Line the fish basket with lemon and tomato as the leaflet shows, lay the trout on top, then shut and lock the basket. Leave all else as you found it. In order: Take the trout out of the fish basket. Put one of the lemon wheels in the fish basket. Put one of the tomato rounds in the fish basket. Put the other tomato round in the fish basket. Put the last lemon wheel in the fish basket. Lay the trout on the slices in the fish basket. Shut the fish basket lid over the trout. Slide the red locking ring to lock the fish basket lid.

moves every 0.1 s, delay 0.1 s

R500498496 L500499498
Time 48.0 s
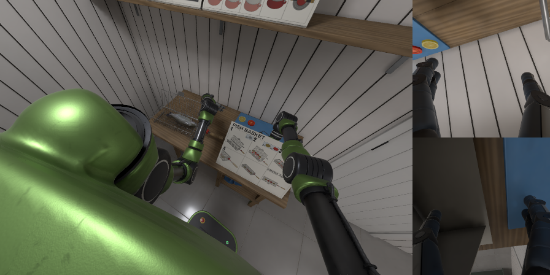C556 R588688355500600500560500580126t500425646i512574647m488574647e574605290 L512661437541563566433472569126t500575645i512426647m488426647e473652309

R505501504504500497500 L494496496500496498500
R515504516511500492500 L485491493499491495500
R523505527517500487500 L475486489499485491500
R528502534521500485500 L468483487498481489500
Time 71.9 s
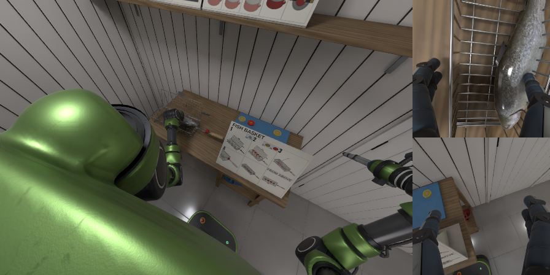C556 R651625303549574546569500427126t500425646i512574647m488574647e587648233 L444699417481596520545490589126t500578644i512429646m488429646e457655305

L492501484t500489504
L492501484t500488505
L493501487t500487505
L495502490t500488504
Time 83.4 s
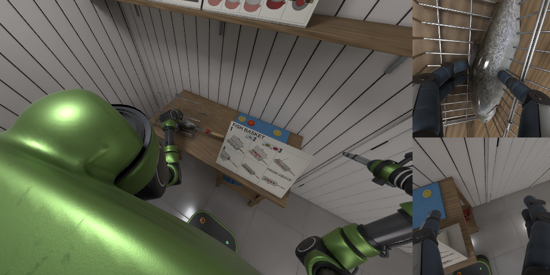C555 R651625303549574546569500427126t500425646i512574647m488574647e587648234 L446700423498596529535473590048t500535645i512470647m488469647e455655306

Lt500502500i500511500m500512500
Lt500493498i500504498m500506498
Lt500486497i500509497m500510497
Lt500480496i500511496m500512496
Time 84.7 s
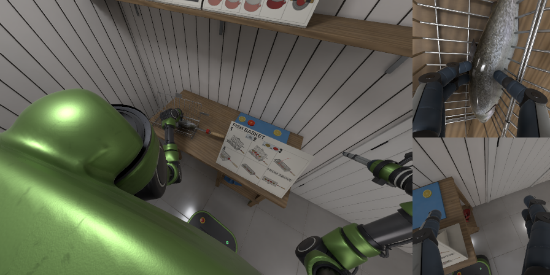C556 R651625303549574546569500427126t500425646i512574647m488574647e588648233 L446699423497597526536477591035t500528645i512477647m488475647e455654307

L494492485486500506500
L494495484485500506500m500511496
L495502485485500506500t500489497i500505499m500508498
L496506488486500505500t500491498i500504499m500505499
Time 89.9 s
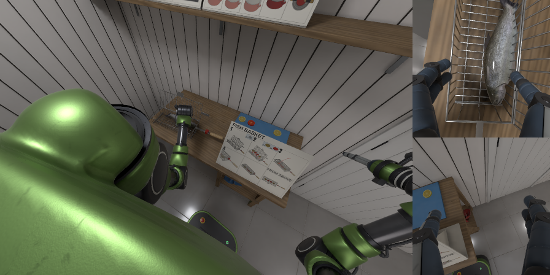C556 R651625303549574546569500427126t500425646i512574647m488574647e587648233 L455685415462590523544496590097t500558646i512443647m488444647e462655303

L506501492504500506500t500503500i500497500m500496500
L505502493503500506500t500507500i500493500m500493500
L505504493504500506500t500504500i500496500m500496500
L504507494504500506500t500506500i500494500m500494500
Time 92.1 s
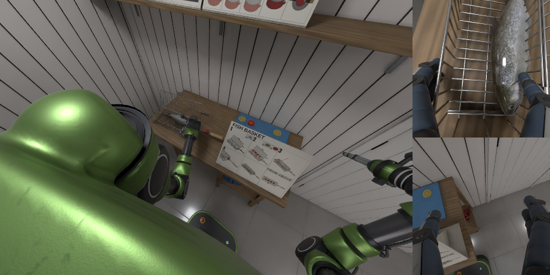C556 R651625303549574546569500427126t500425646i512574647m488574647e587648234 L458700412451581530544493589119t500569645i512434647m488432647e464658294

Lt500491501i500512500
Lt500496501i500501500m500503501
Lt500488502i500507501m500511502
Lt500478503i500514502m500518503
Lt500468502i500521502m500523503
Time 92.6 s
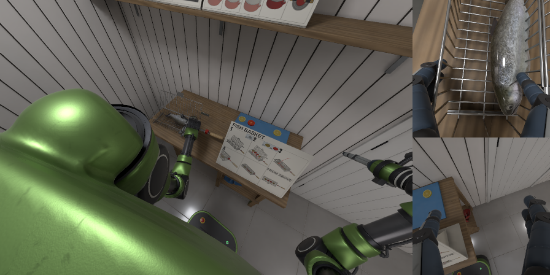C556 R651625303549574546569500427126t500425646i512574647m488574647e587648234 L458700412451582530544493589113t500566644i512440646m488433647e464658294

Lt500468501i500522501m500520502
Lt500471500i500522500
Lt500474499i500523500m500519500
Lt500476498i500524499m500520499
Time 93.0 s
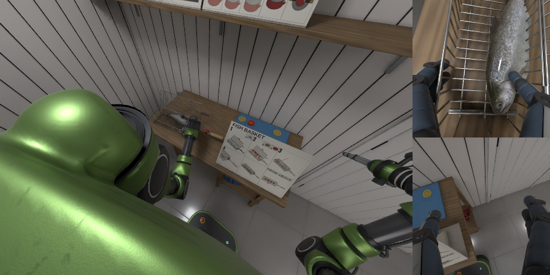C555 R651625303549574546569500427126t500425646i512574647m488574647e587648234 L458699412451581531545493589093t500552646i512443647m488442648e464658294

Lt500476498i500525499m500520499
Lt500476498i500525499m500521500
Lt500475498i500526499m500522500
L500502500498499500500i500526499
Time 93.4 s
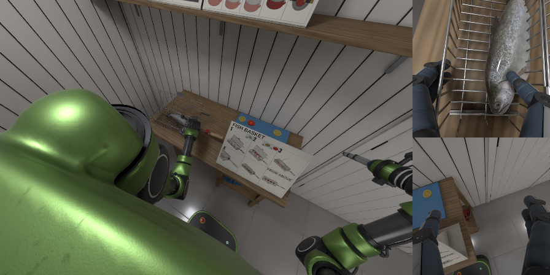C555 R651625303549574546569500427126t500425646i512574647m488574647e587648234 L458700412451581531545493589088t500549645i512445647m488444647e464658294

Lt500476497i500527498m500522499
Lt500477497i500527499m500522499
Lt500477496i500527498m500522498
Lt500476496i500527497m500521498
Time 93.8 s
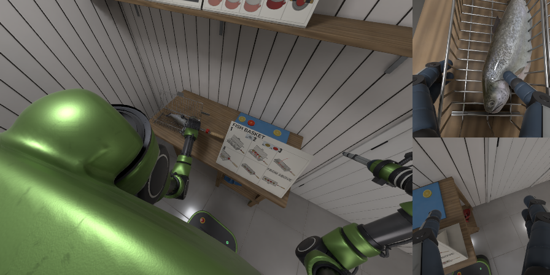C555 R651625303549574546569500427126t500425646i512574647m488574647e588648234 L458700412451581531544493589078t500544645i512449646m488449647e464658294

Lt500504501i500504500m500503499
Li500504500m500504500
Lt500505501
Lt500499501i500506500m500505500
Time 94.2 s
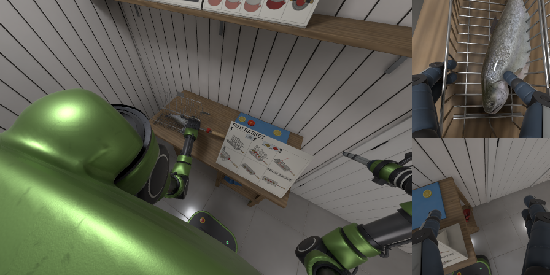C555 R651625303549574546569500427126t500425646i512574647m488574647e588648234 L458700412451582531545493589077t500547645i512453647m488453647e464658294

Lt500496501i500507500m500506499
Lt500494501i500508500m500507499
Lt500492501i500509500
Lt500491501i500509500m500508500
Lt500490501i500510500
Lt500489501m500509500
Lt500489501i500511500
Lt500488500i500512499m500510499
Lt500487500m500511500
Lt500487500i500513499
Lt500486500i500513499m500512500
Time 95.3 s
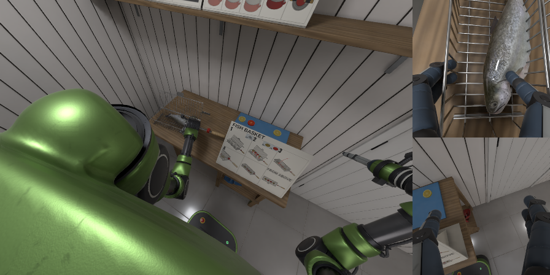C555 R651625303549574546569500427126t500425646i512574647m488574647e588648234 L458700412451582531545494589077t500548646i512454646m488454647e464658294

Li500514499m500512499
Lt500485499m500513499
Lt500485499i500515499
Lt500485499m500514499
Lt500485499i500515499
Lt500491500i500509500m500508500
Lt500485498i500512499m500512499
Lt500475496i500519498m500519498
Lt500470494i500523497m500523497
Li500524497m500524497
Lt500474495i500525497m500525497
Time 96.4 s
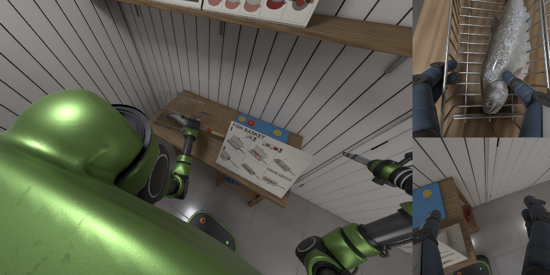C555 R651625303549574546569500427126t500425646i512574647m488574647e588648234 L458700412451582530545494589069t500540644i512455646m488454647e464658294

Lt500475495i500525497m500526497
Lm500526496
Li500525496m500526496
Lt500476495m500526496
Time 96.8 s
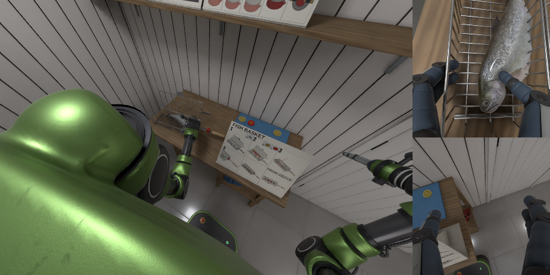C555 R651625303549574546569500427126t500425646i512574647m488574647e588648234 L458700412451582530544494589063t500536644i512457646m488456647e464658294

hold
Lt500477494i500525496m500526496
Lt500477494m500527496
Li500525496
hold
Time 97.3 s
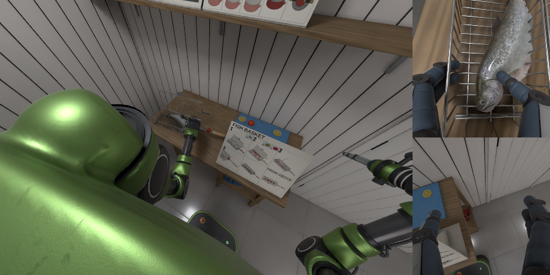C555 R651625303549574546569500427126t500425646i512574647m488574647e588648234 L458700412451582530544494590058t500533644i512459646m488457647e464658294

Lm500526495
Lm500526495
hold
hold
hold
hold
hold
Lm500526495
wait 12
Lt500479494
hold
Li500524495
hold
Li500524496
Lt500479495i500523496m500526495
hold
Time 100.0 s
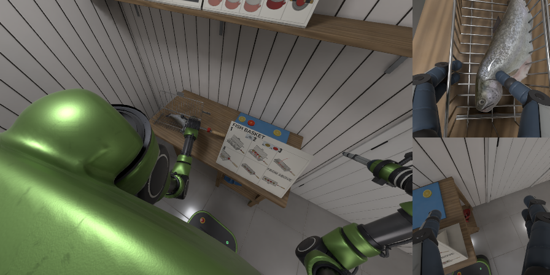C555 R651625303549574546569500427126t500425646i512574647m488574647e588648234 L458700412451582530544494590054t500531643i512463646m488458647e464658295

Lm500526495
Lt500478494m500527495
hold
hold
hold
hold
hold
hold
hold
hold
hold
hold
hold
Li500522495
hold
hold
hold
Li500522496
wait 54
Lm500526495
hold
hold
hold
Lt500479495
hold
hold
Lt500480495i500521496
hold
Lm500525496
hold
hold
hold
hold
hold
hold
hold
hold
hold
hold
hold
hold
hold
hold
hold
hold
hold
Li500520496
hold
hold
hold
hold
hold
hold
hold
hold
hold
L499504500
L499505498t500484497i500517497m500522497
L498505497t500475492i500525494m500530494
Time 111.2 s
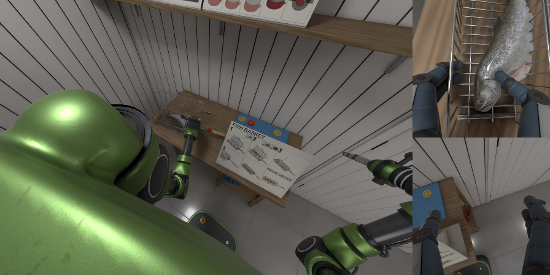C555 R651625303549574546569500427126t500425646i512574647m488574647e588648234 L458700412451582530544494589052t500530644i512464646m488459647e464658295

L498505496t500472490i500527493m500531493
L497505495i500527493m500531492
L497505495t500472490m500530493
L497505495t500472490i500525493m500530493
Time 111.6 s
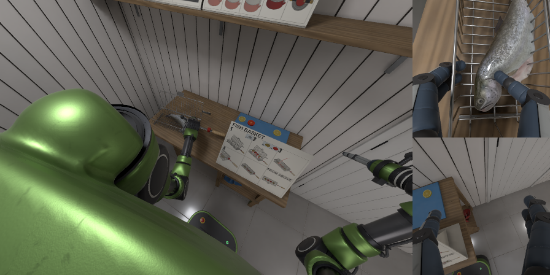C555 R651625303549574546569500427126t500425646i512574647m488574647e588648234 L458700411451582530544493589047t500529643i512469646m488462646e464658294

L498504495
L498505495m500530493
Lt500469488i500524493m500531492
Lt500468487i500525492m500532491
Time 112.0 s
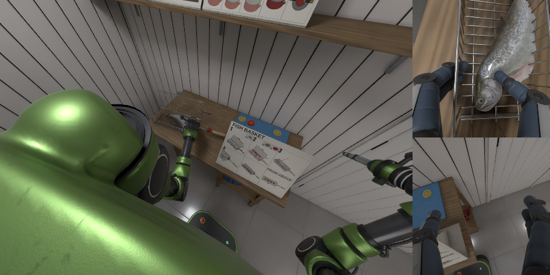C555 R651625303549574546569500427126t500425646i512574647m488574647e587648234 L458700410451582531544493589044t500529643i512472646m488465646e463658292

Lt500467487
Lm500532491
Li500523492
Lt500469487i500523491m500532490
hold
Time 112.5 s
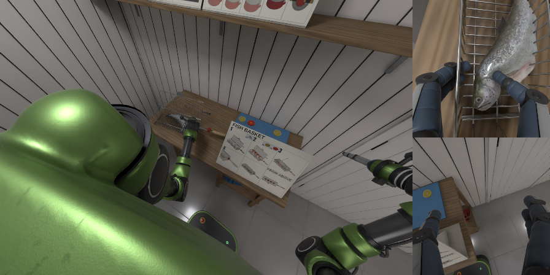C555 R651625303549574546569500427126t500425646i512574647m488574647e588648234 L457700410451582530544493589038t500526643i512475645m488467646e463658292

Li500523492
hold
hold
hold
hold
hold
hold
hold
hold
hold
hold
hold
hold
Lt500470487
Li500523492
hold
hold
Lt500470487
hold
hold
hold
hold
hold
hold
Lm500532490
hold
hold
hold
hold
Lt500470487
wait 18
Li500523492m500532490
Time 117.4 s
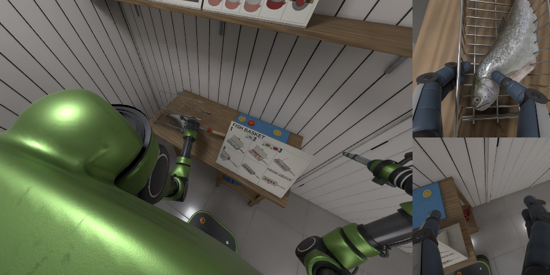C555 R651625303549574546569500427126t500425646i512574647m488574647e588648234 L457700410451582530544493589034t500523642i512476645m488467646e463658292

hold
hold
Lm500532490
hold
hold
hold
hold
hold
hold
hold
Lt500473488m500532490
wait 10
Lt500473488
hold
hold
Lm500533490
Li500523491
hold
hold
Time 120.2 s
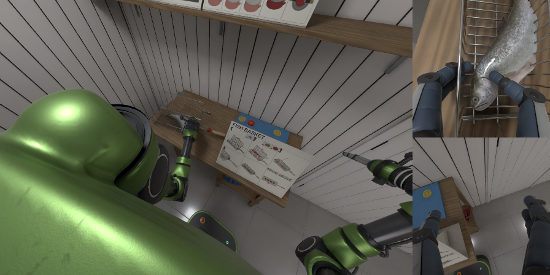C555 R651625304549574546569500427126t500425646i512574647m488574647e588648234 L457700410451582530544493589031t500520642i512477645m488468646e463658292

hold
hold
hold
hold
hold
hold
hold
hold
hold
Lt500474488
hold
hold
Li500523491
hold
hold
hold
hold
hold
hold
hold
hold
hold
hold
hold
hold
hold
hold
hold
hold
hold
hold
hold
hold
hold
hold
hold
hold
hold
hold
hold
hold
hold
hold
hold
hold
hold
hold
hold
hold
hold
hold
hold
hold
hold
hold
hold
hold
hold
hold
hold
Li500523491
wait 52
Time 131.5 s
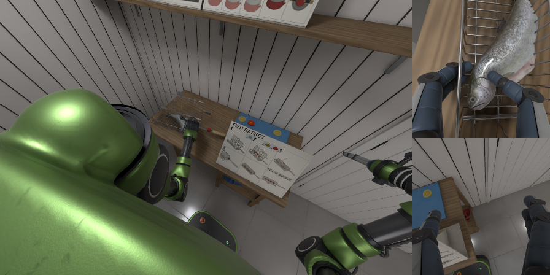C555 R651625304549574546569500427126t500425646i512574647m488574647e588648234 L457700410451582530544494589028t500518641i512478645m488469646e463658292

Lt500477489i500522491m500532489
Li500522491m500532489
Lt500478490
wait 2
Lm500533489
hold
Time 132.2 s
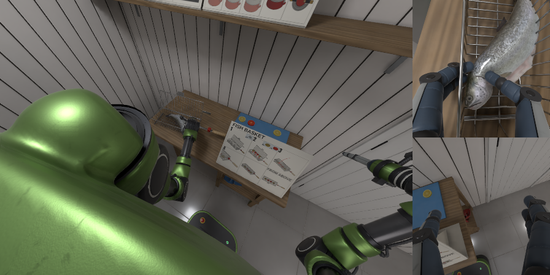C555 R651625304549574546569500427126t500425646i512574647m488574647e588648234 L457700410451582529544494590022t500514640i512480645m488470646e463658293

Lt500479490i500521492
hold
Lt500480490m500532490
Lt500480491i500520492m500531490
Lt500481491
Lt500481492i500519493m500530491
Lt500482492
Li500518493m500529491
hold
Lt500482492i500518493
hold
Lm500528491
Lt500483492
Li500517494m500528492
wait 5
Lt500483493
hold
hold
hold
Lm500527492
L500504501
hold
hold
L499500500500500500500
hold
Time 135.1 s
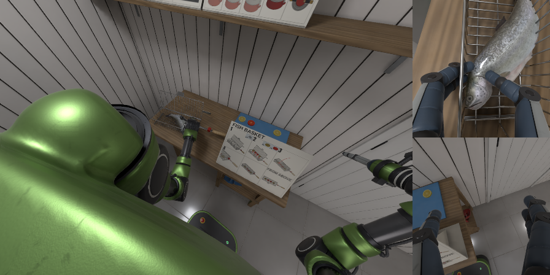C555 R651625304549574546569500427126t500425646i512574647m488574647e588648234 L457700410451582529544494590022t500515642i512481645m488471646e463658293

Li500517494
hold
hold
L499500499500500500500
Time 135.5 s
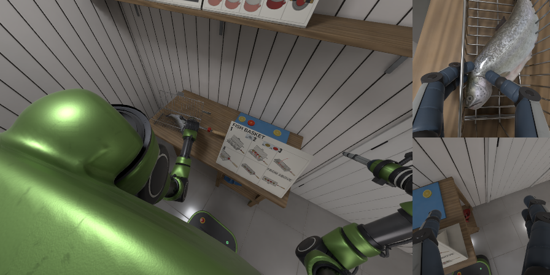C555 R651625303549574546569500427126t500425646i512574647m488574647e588648234 L457700409452582530544494590022t500515642i512481645m488471647e463658292

hold
L500500500
Lm500527492
L499500499500500500500
hold
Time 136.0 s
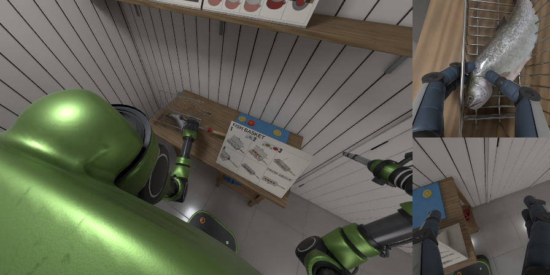C555 R651625303549574546569500427126t500425646i512574647m488574647e588648234 L457700409452583530544493590021t500515642i512482645m488471647e463658291

hold
L500500500
Li500515494
L500502500499500502500t500484494i500513495m500525493
L501504501499500503500t500493498i500506498m500517496
L501505502t500507502i500495501m500506499
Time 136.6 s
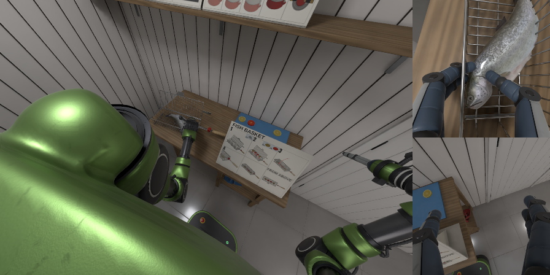C555 R651625303549574546569500427126t500425646i512574647m488574647e588648234 L457699409453583530544492590021t500515642i512483645m488472647e463658291

L501505503499500503500t500511503i500492501m500503500
L501505503t500512502i500490500m500501499
L500504503t500509502i500492500
L500503503t500510501i500491500m500501499
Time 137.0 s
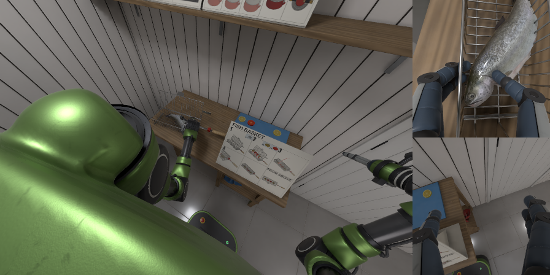C555 R651625303549574546569500427126t500425646i512574647m488574647e587648234 L457700410451582530544494589038t500527645i512474647m488469647e463658292

Lt500508501i500492500
L499502502t500510500i500490499m500501499
L499502502i500490500
L499502502t500508500i500488500m500499500
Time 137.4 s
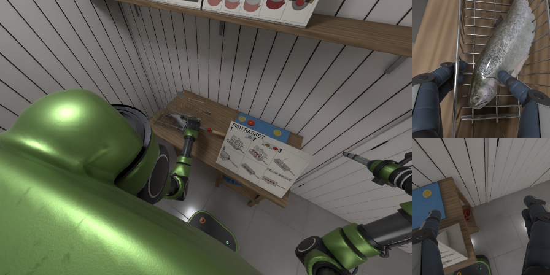C555 R651625303549574546569500427126t500425646i512574647m488574647e587648234 L458700410451582530544494589053t500537646i512469646m488465647e463658293

L499501502i500488501
L499501502t500506500i500486500m500498500
L499501502t500503500i500486501
L499501502t500504500i500483500m500496500
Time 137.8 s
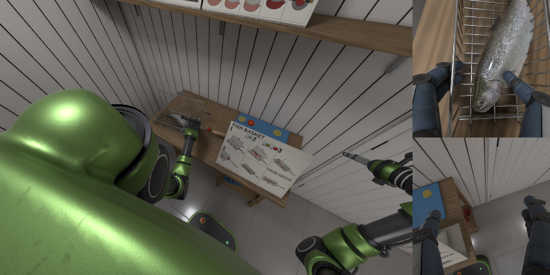C556 R651625303549574546569500427126t500425646i512574647m488574647e587648234 L458700411451582530544494589065t500544645i512464646m488461647e463658294

L499501502i500483500
Lt500505500i500480500m500494500
L498501501t500503500i500480500
L498501501t500505500i500478499m500493500
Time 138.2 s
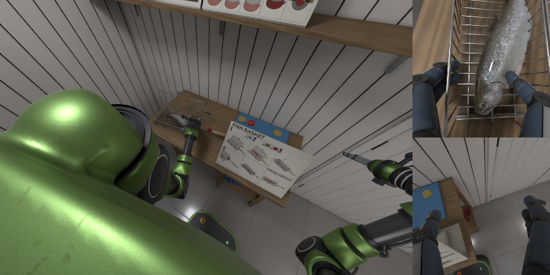C556 R651625303549574546569500427126t500425646i512574647m488574647e587648233 L459700412451582530545494589073t500548645i512459646m488457647e463658294

L499500502i500496500m500494500
L500499502t500505499i500505500m500492499
L500498502i500509501m500496499
Lt500505500i500504501m500497500
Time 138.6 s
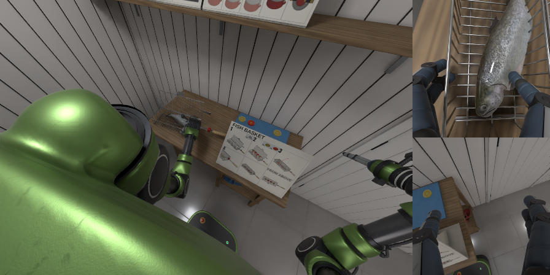C556 R651625303549574546569500427126t500425646i512574647m488574647e587648234 L459700413450582530544494590090t500554645i512443646m488450646e464658295

L499497500m500500501
L499496499t500505501i500497501m500498501
L499495498t500501500i500497500
Lt500501500i500495500m500496500
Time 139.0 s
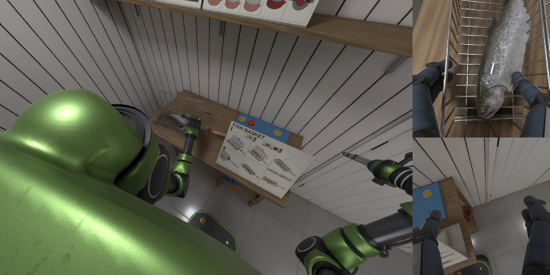C556 R651625303549574546569500427126t500425646i512574647m488574647e587648233 L459699413450582529544495590095t500559645i512447647m488447647e464657295

L499496498t500499500
L500496499t500502501i500495500m500494500
L500495500
L500495501t500505500i500495500m500494500
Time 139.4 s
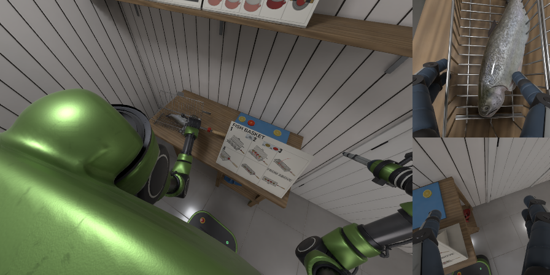C556 R651625303549574546569500427126t500425646i512574647m488574647e587648233 L459698413450582529544495590100t500560645i512442647m488443647e464658295

L500495501
L499495502t500505500i500495500m500495500
L497495503500499500500
L492495506t500504500i500495500m500496500
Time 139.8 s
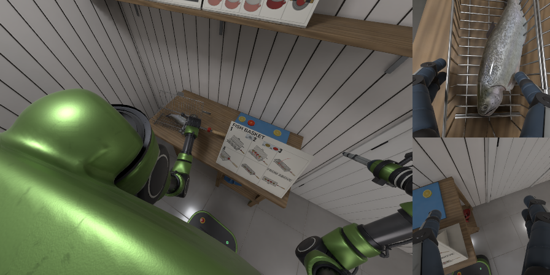C556 R651625303549574546569500427126t500425646i512574647m488574647e587648233 L459697413450582529544495590111t500565645i512437647m488437647e464657296

L487495508500498500500
L481495509500497500500i500498500
L476495511500496500500
L474496511500495500500
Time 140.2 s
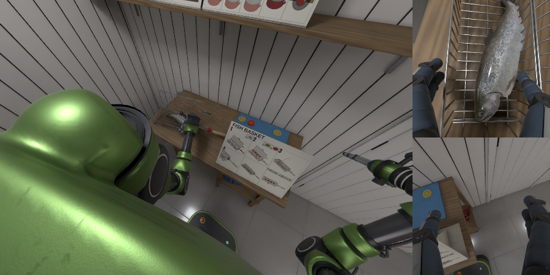C556 R651625303549574546569500427126t500425646i512574647m488574647e587648233 L456696415450582528543495590119t500568646i512432647m488433647e464657298

L477497509500496501500
L482497507500497501500
hold
hold
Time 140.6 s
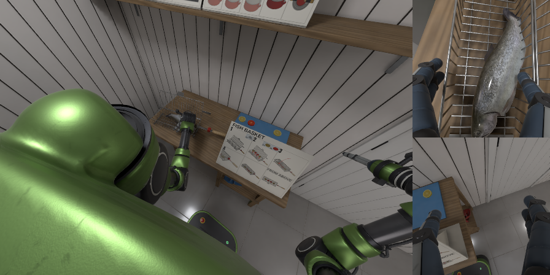C556 R651625303549574546569500427126t500425646i512574647m488574647e587648233 L449695418448582526539495592119t500568646i512432647m488433647e463656302

hold
hold
L499505498
L498510498499500499500
L498514498
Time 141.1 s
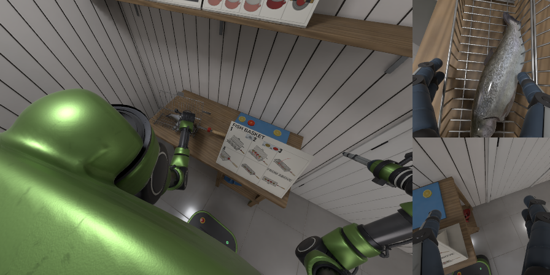C556 R651625303549574546569500427126t500425646i512574647m488574647e587648233 L447695419448581526538495592119t500568646i512432647m488433647e463656302

L498515499498500500500
L499514499
L500512499498500501500t500497500i500503500m500503500
L500508500t500493502i500504501m500504501
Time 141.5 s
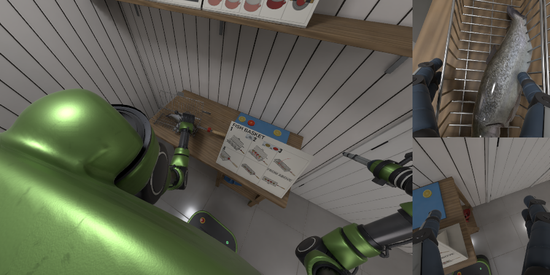C556 R651625303549574546569500427126t500425646i512574647m488574647e587648233 L447699419448582524538497592119t500569645i512432647m488433647e463656303

Lt500497501i500502500m500502500
Lt500493502i500504501m500504501
hold
hold
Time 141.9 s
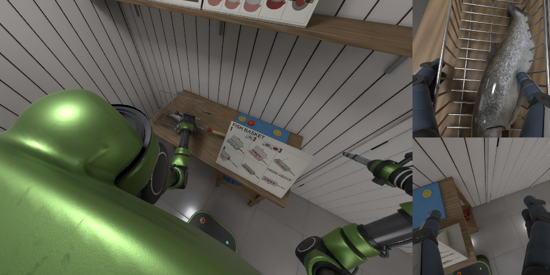C555 R651625303549574546569500427126t500425646i512574647m488574647e587648234 L447701420448582524538497592114t500566646i512436647m488435647e463655304

L499503499t500494501
hold
Li500501500m500503501
Lt500494501
Li500501500m500504501
Li500501500
hold
Lt500494501i500501500
hold
Lm500504501
Li500501500
Lt500494501
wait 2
Lt500494501m500504500
hold
Li500501499
Lt500493501i500502500m500503501
Lm500503501
Lt500492501i500502500m500504501
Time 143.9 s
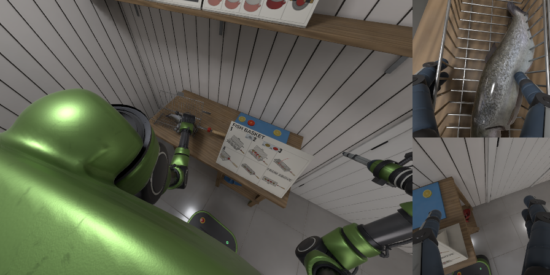C556 R651625303549574546569500427126t500425646i512574647m488574647e587648234 L447701420448582524538497592105t500562645i512441647m488440647e463655304

hold
Li500502500
Li500503500m500504501
L499502497
L498502496t500492501m500504501
Lm500504501
L498503495
L498503494m500504500
L497503494
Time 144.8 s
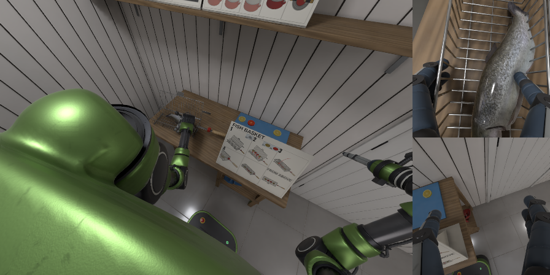C556 R651625303549574546569500427126t500425646i512574647m488574647e587648233 L447701419448582524538497592104t500563645i512442647m488442647e463655303

L497502494i500502500
L497502493t500489501i500503500m500503500
L497502493t500488502i500504501m500504501
L497502493t500487502i500505501m500505501
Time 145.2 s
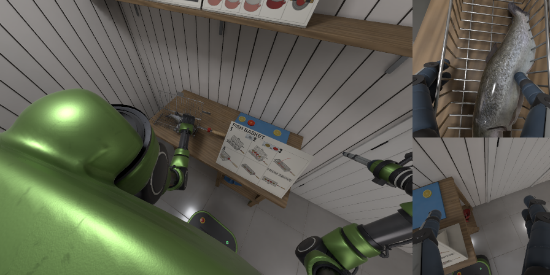C556 R651625303549574546569500427126t500425646i512574647m488574647e587648233 L447701418448582524538497592102t500563645i512443647m488443647e462656302

L497502494t500486502i500506501m500506501
L497502494t500485502m500507501
L498502494t500484501i500507500
L498502494t500483501i500507500m500507500
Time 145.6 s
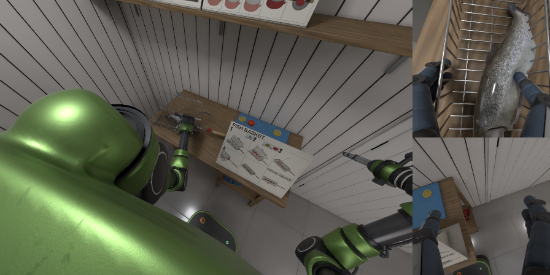C556 R651625303549574546569500427126t500425646i512574647m488574647e587648233 L446701417448582524538497592099t500561645i512445648m488445647e462656301

L498502494t500482501i500508500m500508500
L498502494t500482501i500509500m500509500
L498502494t500480501i500511500m500510500
L498502494t500479501i500512500m500511500
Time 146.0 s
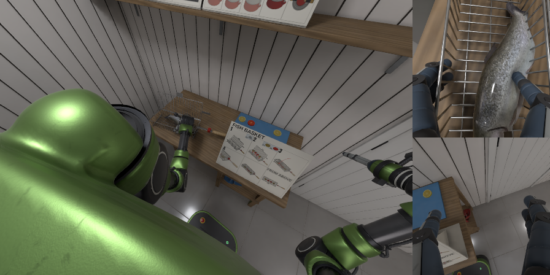C556 R651625303549574546569500427126t500425646i512574647m488574647e587648233 L446701416448582524538497592095t500558645i512446647m488447647e462656300

L498502494t500478500i500513500m500512500
L498502494t500477500i500514500m500513500
L498502495t500476499i500515500m500513500
Lt500475499i500515500m500514500
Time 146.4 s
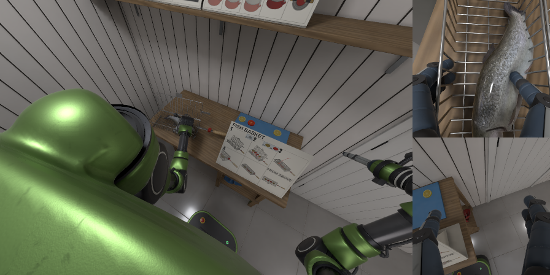C556 R651625303549574546569500427126t500425646i512574647m488574647e587648233 L446701415448582525539497592087t500554645i512450647m488451647e462657299

Lt500474499i500516500m500515500
Lt500473498i500517499m500516499
Lt500473498i500517499m500517499
Lt500472498i500518499m500518499
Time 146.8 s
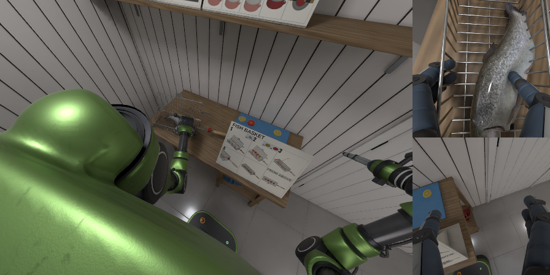C556 R651625303549574546569500427126t500425646i512574647m488574647e587648233 L445701415448582524538497592082t500551645i512452647m488453647e462657299

Lt500471497i500519498m500519498
Li500520498m500520498
Lt500470496i500521498m500521498
Lt500469496i500522498m500522498
Lt500469496i500523498m500523498
Lt500469495i500524497m500524497
